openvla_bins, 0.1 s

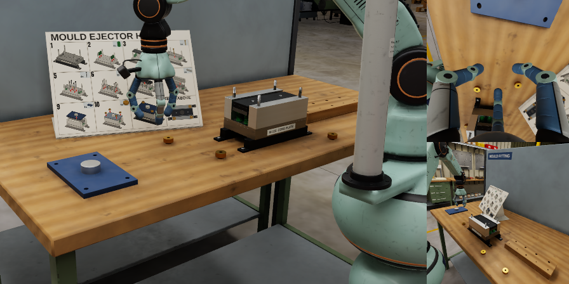R -137 -66 1178, -2 94 35, -31 -34 89, 58, tips 0 -37 146, 32 19 147, -32 19 146. Base. Camera 1380, 4 -94 -35

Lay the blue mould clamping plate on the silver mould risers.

111 134 119 128 132 130 106 128 128 128 128 128 128 128 128 128 128 128 128
